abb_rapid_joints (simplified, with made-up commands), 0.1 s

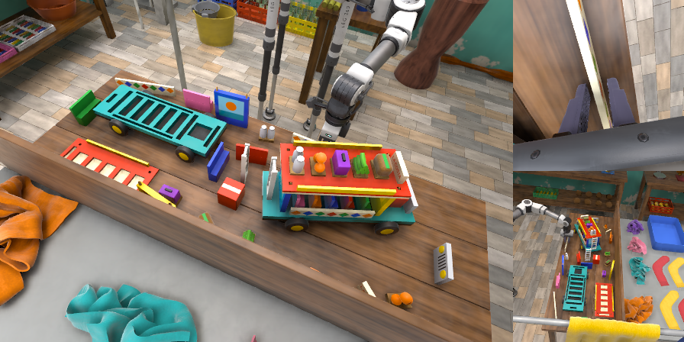R joints -66 93 100 90 87 80 74, 758 203 36, 0 0 -100, -99 13 0, 23. Torso joints 624. Base. Camera 1389 127 721, -56 -12 -82, -30 95 6
MoveAbsJ [-65.8,93.5,100.0,90.3,86.6,80.0,73.6], v10, fine, tool0;
g_MoveTo 23.0;
Set_torso [623.8];
Set_base [0.0,0.0,0.0];

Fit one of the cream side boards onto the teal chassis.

MoveAbsJ [-65.7,93.0,100.5,90.2,87.2,79.5,73.5], v50, fine, tool0;
